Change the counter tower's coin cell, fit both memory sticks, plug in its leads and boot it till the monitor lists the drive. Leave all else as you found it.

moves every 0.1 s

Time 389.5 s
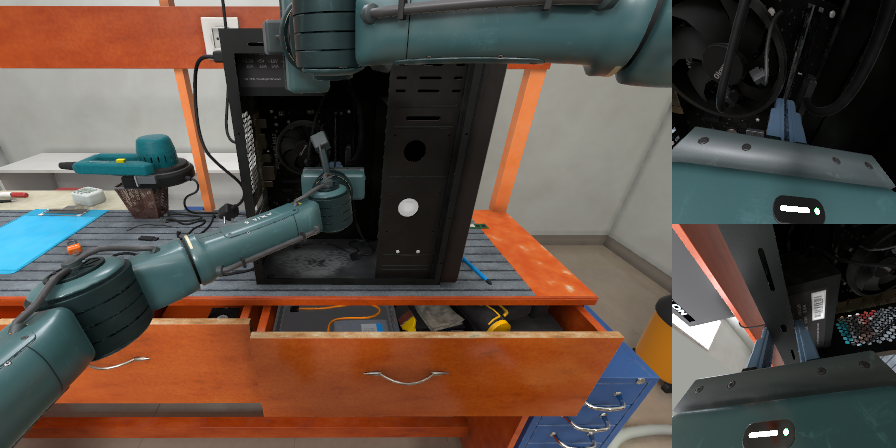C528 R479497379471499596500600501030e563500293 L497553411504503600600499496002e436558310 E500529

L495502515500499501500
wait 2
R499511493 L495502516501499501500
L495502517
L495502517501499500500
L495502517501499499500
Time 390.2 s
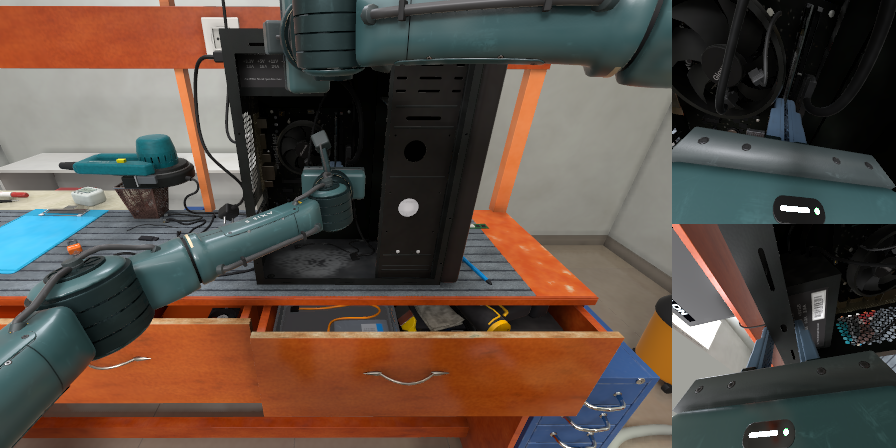C528 R479497379471499596500600501030e563500294 L497553411504503600600499496003e437557310 E500529

hold
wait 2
R499513492 L494502517500499500500
L494502518
R498515491 L494503519499499500500
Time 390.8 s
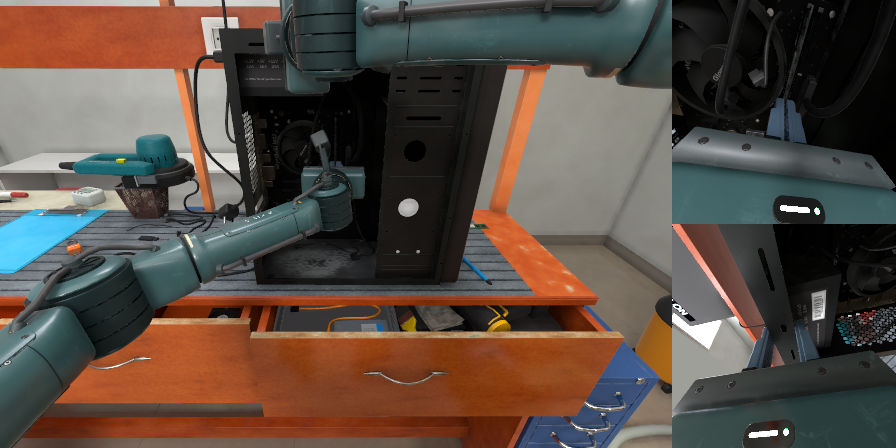C528 R479497379471499596500600501030e563500294 L497553411504503600600499496002e437557310 E500529

hold
R498516491 L494503520
hold
hold
R498507496e500496497 L496503511
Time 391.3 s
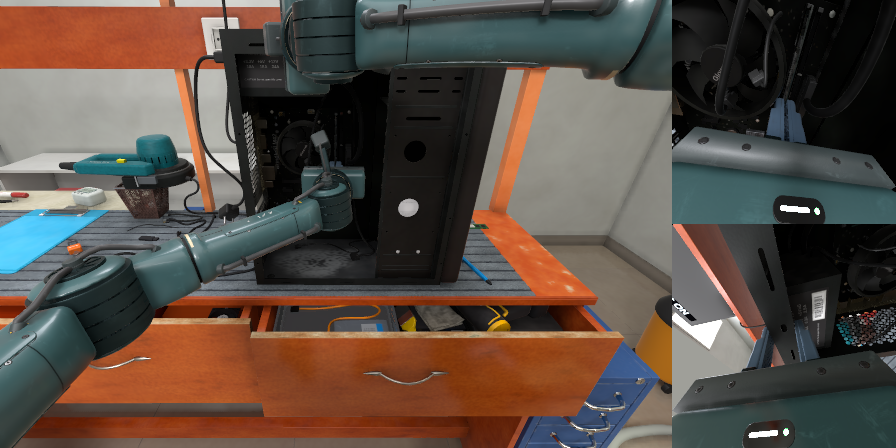C528 R479497379472498596500600502030e563500294 L497553411504504600600499496002e437557310 E500529

R499500500e498494496 L498503503501499500500
R499499500 L499503501
L500503501501499500510
L502503501
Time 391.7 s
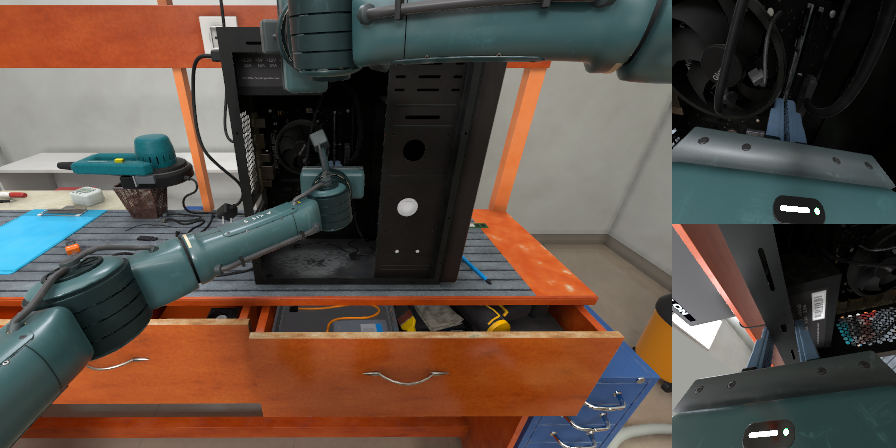C528 R479497378471499596500600501030e562499292 L496554410503504600600499497008e436558309 E500529

hold
R499498500 L502499499
hold
L501500496
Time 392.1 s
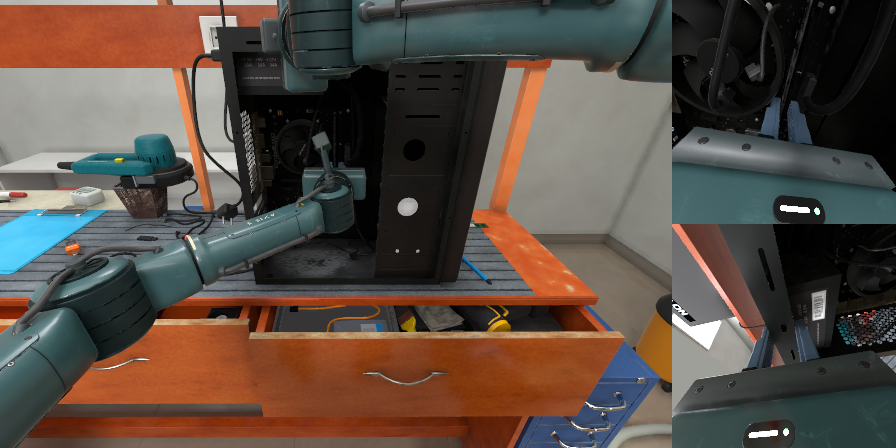C528 R479497379471499596500600501030e562499292 L497554411502503600600499498012e437558309 E500529

R499499499 L500500492
L499499490
L499499490
L499500494
